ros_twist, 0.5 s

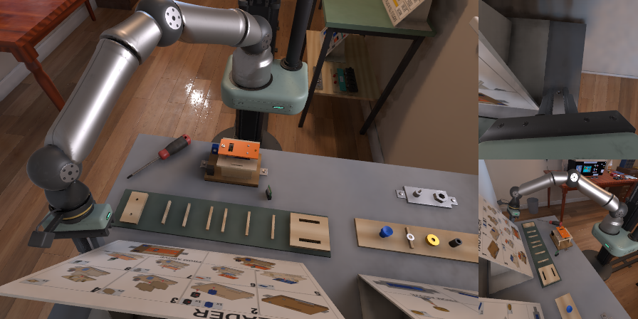R 746 -264 779, 35 7 -93, 20 -98 0, 18. Camera 874 52 1359, -59 -6 -80, -14 99 3

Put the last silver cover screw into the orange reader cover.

twist: {linear: {x: -0.005, y: -0.001, z: 0.005}, angular: {x: 0.00, y: 0.00, z: 0.00}}
gripper: {position: 0.000}
